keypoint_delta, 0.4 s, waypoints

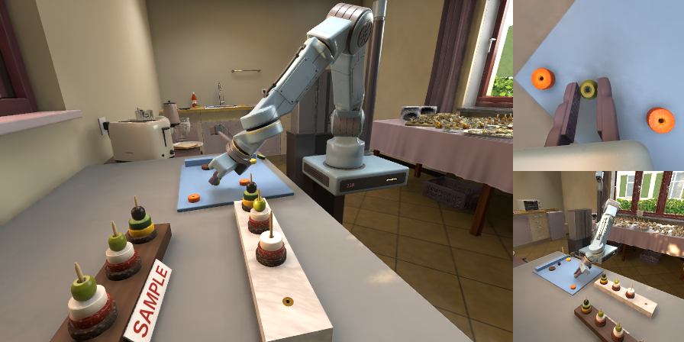R -110 218 610, -62 74 27, 39 0 92, 20. Camera 269, -1 32 95, 100 4 0

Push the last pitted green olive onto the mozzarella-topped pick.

R584398424499500459477500456
